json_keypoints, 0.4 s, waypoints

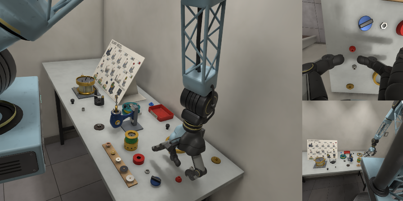R 586 -69 57, 0 0 -100, -16 99 0, 31, tips 0 -33 157, 30 122 160, 0 21 160, -30 122 160. Camera 199 -487 603, 43 77 -47, 90 -43 11
{"arm": {"points": [586.1, -69.3, 176.6, 590.0, -94.0, 56.5, 581.6, -44.0, 56.7], "thumb": [0.0, -33.0, 157.4], "index": [30.3, 121.9, 159.6], "middle": [0.0, 21.0, 160.2], "ring": [-30.3, 121.9, 159.6]}}

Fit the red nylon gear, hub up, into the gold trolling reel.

{"arm": {"points": [586.0, -69.4, 176.7, 589.0, -89.2, 56.6, 582.3, -49.0, 56.8], "thumb": [0.0, -23.5, 157.6], "index": [30.3, 124.3, 157.1], "middle": [0.0, 20.0, 160.3], "ring": [-30.3, 124.3, 157.1]}}
